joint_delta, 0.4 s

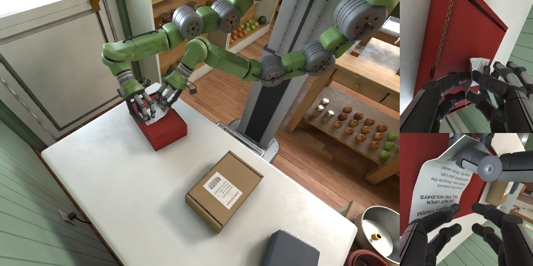R joints 20 47 33 5 88 -114 -81, 686 -211 997, 16 76 -63, -21 65 73, 16, tips 18 -16 147, 18 16 147, -18 16 146, -18 -16 147. L joints -47 20 36 57 5 -91 -102, 594 -221 997, 65 -16 -74, 76 14 64, 0, tips 19 13 145, 18 0 144, -18 -7 146, -18 5 146. Torso joints 737. Base. Camera 959 266 1623, -47 -36 -81, -66 75 5

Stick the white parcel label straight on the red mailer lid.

R499506470510492513483500t500500500i500500499m500500500r500500500 L499496495499494510501500t500496498i500504498m500511495r500488494 B500500500
